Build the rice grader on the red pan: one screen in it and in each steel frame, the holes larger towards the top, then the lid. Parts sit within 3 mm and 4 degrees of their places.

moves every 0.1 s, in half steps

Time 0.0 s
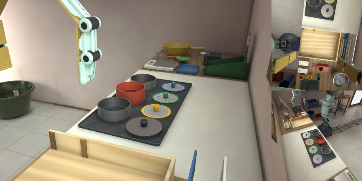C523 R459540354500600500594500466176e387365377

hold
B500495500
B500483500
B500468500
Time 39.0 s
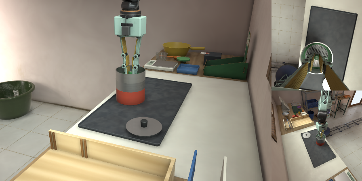C523 R493590514500600500594500466021e435410474

R500496500
R500484500
R501470499
R501450493
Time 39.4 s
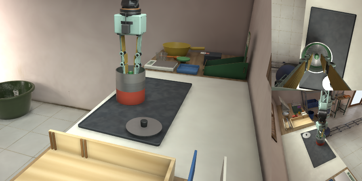C523 R493587514501600500594500466038e434408473

R503440483500500500512
R506442462
R513458438
R520480416
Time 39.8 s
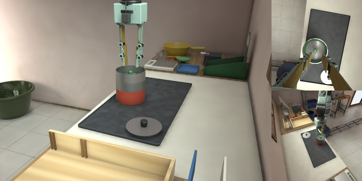C523 R495576507501600501594499466050e431400466

R522494399
R522508396
R521518398
R519536405
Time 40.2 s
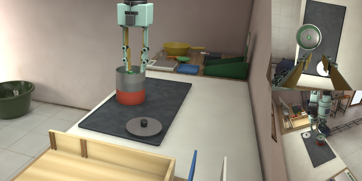C523 R500576486501600502594500466050e436397453

R520550411
R518560415
R517564416
R517568416
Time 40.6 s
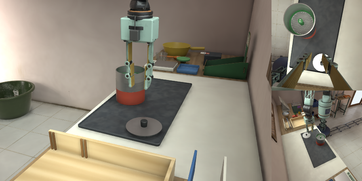C523 R504588468500600501594501466050e445404444

R518568418
R517562422
R514554430
R510540449
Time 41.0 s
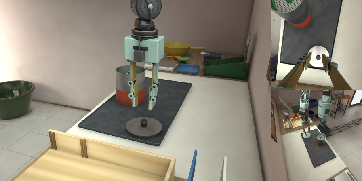C523 R507601452500600501594501466050e454412435

R506526467
R503512486
R500504494
hold
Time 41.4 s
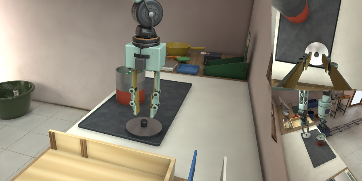C523 R508605447500600501594500466050e457415433

hold
R500520500
R500540500
R500552500
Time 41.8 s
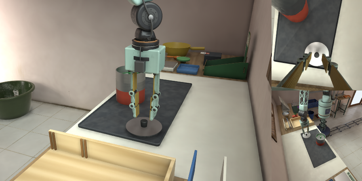C523 R508608447500600500594500466050e458418434

R500544500500500500460
R500528500500500500460
R500514500500500500460
hold
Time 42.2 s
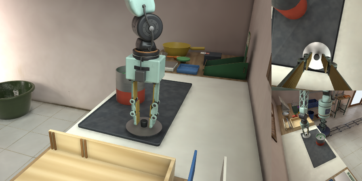C523 R508615447500600500594500466040e461423435

R500498500500500497460
R500500500
R500500500500500500500
hold
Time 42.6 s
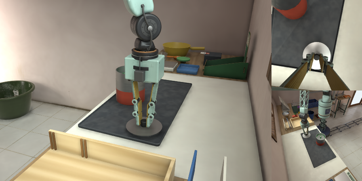C523 R508615447501600500594499466025e461423435

hold
hold
R499488507
R497472514
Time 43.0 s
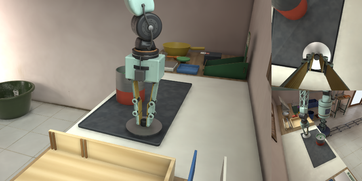C523 R508614448500600501594500466025e461422435

R493446524
R492428534
R489410543
R490404545
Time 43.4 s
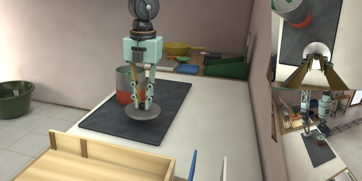C523 R506598455501600500594499466025e453411438

R490402545
R491402550
R491410555
R487424562
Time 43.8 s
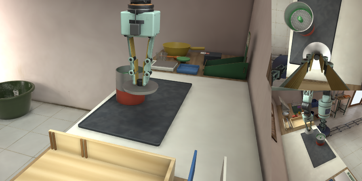C523 R504579466501600500594499466025e441398442

R484450577
R482470591
R479488602
R478496606
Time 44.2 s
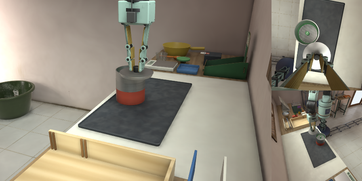C523 R500573485500600499594500466025e435395451

R477502608
R479506608
R479508599
R480508589
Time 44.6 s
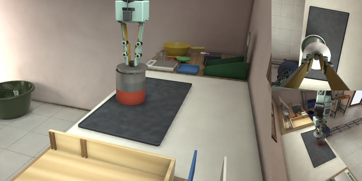C523 R495574506500600499594499466025e431399465

R486506567
R492504543
R498504520
hold
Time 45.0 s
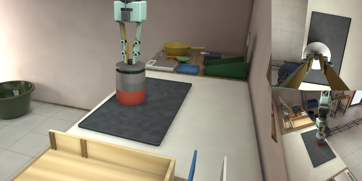C523 R493575514500600499594499466025e429401471

hold
R500498497
hold
hold
R500506500
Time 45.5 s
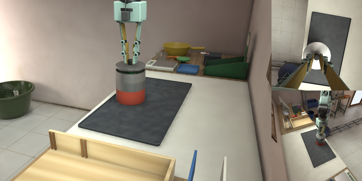C523 R493575514500600500594500466025e429401470

R500514500
R500518500
R500516500
R500514500
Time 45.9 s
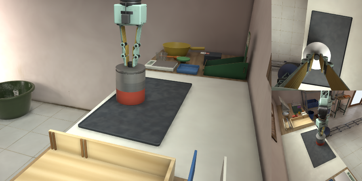C523 R493578514500600500594500466025e430403471

R500512500
R500510500
R500508500
hold
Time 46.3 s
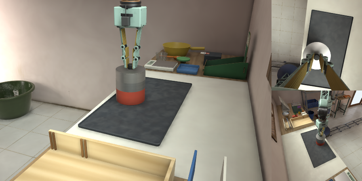C523 R493580514500600500594500466025e431405472

hold
R500502500500500500520
R500500500
hold
R500496500
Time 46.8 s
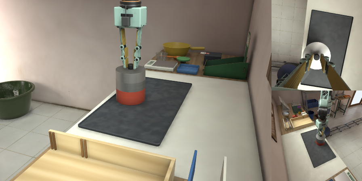C523 R493580514500600500594500466041e431404472

R500486500
R500472500500500500540
R497448497500500500540
R494428494500500500536
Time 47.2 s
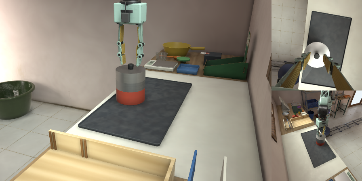C523 R493575514500600500594500466068e429401470

R483416489
R471416481
R463424475
R460434472
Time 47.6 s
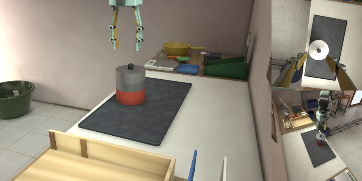C523 R488558510501600501594499466090e420388464

R467454477
R479470485
R490486493
hold
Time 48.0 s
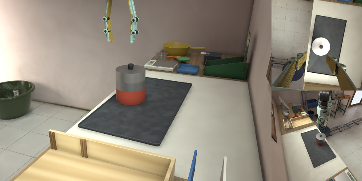C523 R483550507501600501594499466090e414381460

hold
hold
hold
hold
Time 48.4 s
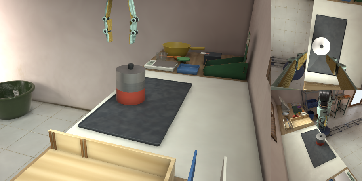C523 R483551507500600500594500466090e414382460

hold
hold
hold
hold
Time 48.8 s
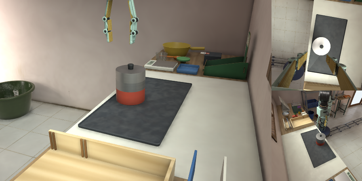C523 R483551507500600500594500466090e414382460

hold
hold
hold
hold
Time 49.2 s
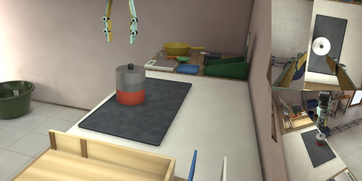C523 R483551507500600500594500466090e414382460

done
